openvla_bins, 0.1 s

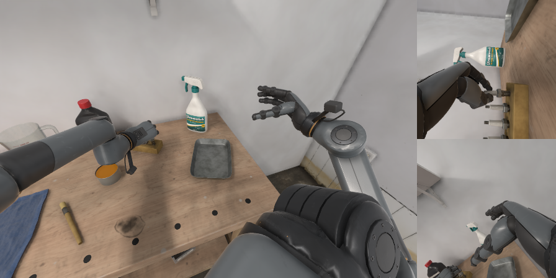R 151 -105 495, -92 -9 38, 31 -74 59, 96, tips 17 -13 122, 29 106 124, 6 107 125, -18 107 121. L -242 -19 695, -24 -3 97, -80 58 -18, 0, tips 17 -35 124, 24 -56 125, 6 -45 64, -14 -42 56. Camera 526, 0 -76 -65

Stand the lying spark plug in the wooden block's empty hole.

128 128 128 128 128 128 255 128 128 128 128 128 128 128 128 128 128 128 128 128 129 130 127 128 129 0 128 128 128 128 128 128 128 128 128 128 128 128
